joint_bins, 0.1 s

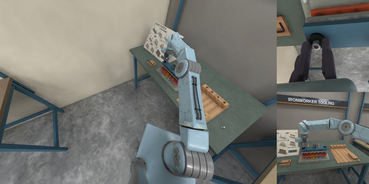R joints -13 69 21 32 -48 94 -150, 754 220 147, 6 1 -100, -57 -82 -4, 20. Torso joints 581. Camera 5 210 699, 51 20 -84, 36 -93 0

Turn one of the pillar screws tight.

129 128 130 128 127 127 108 70 128
